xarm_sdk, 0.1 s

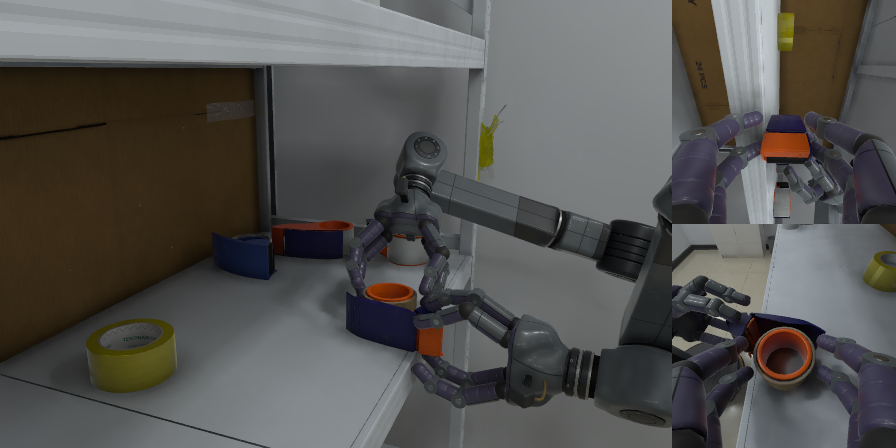R 684 -156 1031, -4 75 -66, 100 5 0, 87, tips 22 -55 176, 22 52 177, -22 52 176, -22 -52 176. L 602 -70 997, 99 -11 0, 0 0 100, 51, tips 22 34 176, 22 -36 176, -22 -36 176, -22 43 176. Camera 449 646 1359, 37 -89 -26, -92 -38 0
right.set_servo_cartesian([684.5, -156.3, 1030.6, 179.9, -48.8, 92.9])
right.set_gripper_position(488)
right.move_thumb(22.2, -54.5, 176.4)
right.move_index(22.1, 51.5, 176.5)
right.move_middle(-22.1, 51.6, 176.4)
right.move_ring(-22.1, -51.9, 176.2)
left.set_servo_cartesian([602.4, -69.6, 997.5, 90.0, 0.3, 83.9])
left.set_gripper_position(289)
left.move_thumb(22.1, 34.5, 176.2)
left.move_index(22.1, -36.2, 175.8)
left.move_middle(-22.1, -36.2, 176.2)
left.move_ring(-22.1, 42.8, 176.3)

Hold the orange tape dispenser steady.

right.set_servo_cartesian([684.8, -156.6, 1014.9, 179.9, -48.9, 92.9])
right.set_gripper_position(501)
right.move_thumb(22.2, -54.2, 175.4)
right.move_index(22.1, 54.9, 176.5)
right.move_middle(-22.1, 55.1, 176.4)
right.move_ring(-22.1, -55.2, 176.2)
left.set_servo_cartesian([602.5, -69.8, 997.7, 89.8, 0.2, 83.9])
left.set_gripper_position(0)
left.move_thumb(22.1, 9.9, 167.0)
left.move_index(22.1, -0.2, 162.6)
left.move_middle(-22.1, 0.9, 162.1)
left.move_ring(-22.1, 0.9, 162.7)
